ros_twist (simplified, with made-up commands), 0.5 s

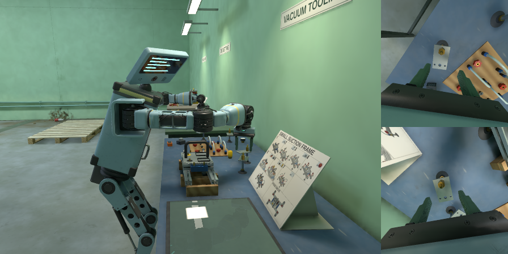R 626 -143 133, -1 0 -100, -90 43 1, 66. L 467 525 145, 1 -1 -100, 49 -87 2, 66. Base. Camera 235 -1422 529, 7 98 -20, 100 -7 -1

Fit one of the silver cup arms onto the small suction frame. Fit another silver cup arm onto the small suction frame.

right_twist: {linear: {x: 0.000, y: 0.000, z: 0.000}, angular: {x: 0.00, y: 0.00, z: 0.00}}
right_gripper: {position: 0.066}
left_twist: {linear: {x: 0.006, y: 0.038, z: -0.014}, angular: {x: 0.01, y: -0.01, z: 0.15}}
left_gripper: {position: 0.066}
cmd_vel: {linear: {x: 0.000, y: 0.000}, angular: {z: 0.000}}
